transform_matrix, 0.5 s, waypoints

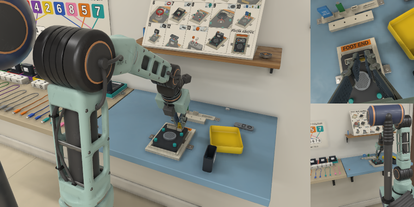R 513 113 78, 50 14 -85, 25 -97 -1, 14. Base. Camera -148 -317 578, 68 56 -48, 63 -77 -1
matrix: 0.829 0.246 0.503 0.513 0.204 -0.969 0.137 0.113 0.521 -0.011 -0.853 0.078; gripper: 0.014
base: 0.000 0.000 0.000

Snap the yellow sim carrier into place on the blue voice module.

matrix: 0.834 0.237 0.498 0.513 0.198 -0.971 0.131 0.113 0.514 -0.011 -0.857 0.068; gripper: 0.000
